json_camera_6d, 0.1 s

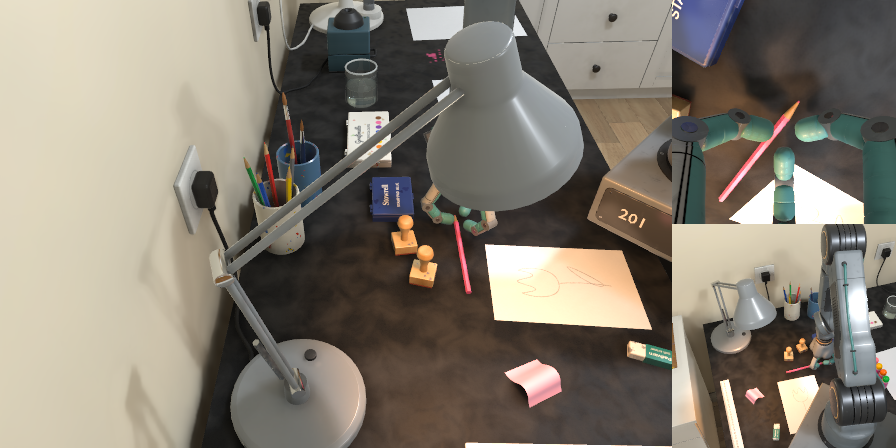R 204 -4 868, 4 72 69, 100 -5 -1, 21, tips 0 -18 133, 16 10 133, -16 9 132. Camera 624, -5 -72 -69
{"arm": {"position": [0.204, -0.004, 0.868], "rotation": [-0.031, -0.694, 0.719, 0.999, -0.053, -0.008], "gripper": 0.021, "thumb": [0.000, -0.018, 0.133], "index": [0.016, 0.010, 0.133], "middle": [-0.016, 0.009, 0.132]}}

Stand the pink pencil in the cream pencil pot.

{"arm": {"position": [0.204, 0.001, 0.872], "rotation": [-0.014, -0.695, 0.719, 0.999, -0.041, -0.020], "gripper": 0.021, "thumb": [0.000, -0.019, 0.132], "index": [0.017, 0.010, 0.133], "middle": [-0.016, 0.010, 0.132]}}
